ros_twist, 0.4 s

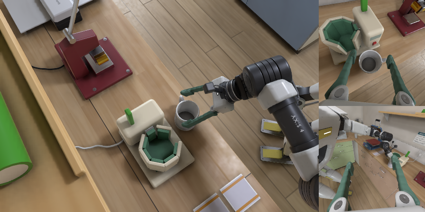R 446 -119 400, -10 95 -29, 95 18 26, 124. L 694 293 112, 68 13 -73, 19 -98 1, 100. Camera 715 630 869, 9 -40 -91, -98 -19 -1

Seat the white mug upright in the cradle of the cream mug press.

right_twist: {linear: {x: 0.000, y: 0.001, z: 0.000}, angular: {x: 0.00, y: 0.00, z: 0.00}}
right_gripper: {position: 0.124}
left_twist: {linear: {x: 0.001, y: 0.007, z: -0.002}, angular: {x: -0.02, y: 0.08, z: 0.46}}
left_gripper: {position: 0.100}
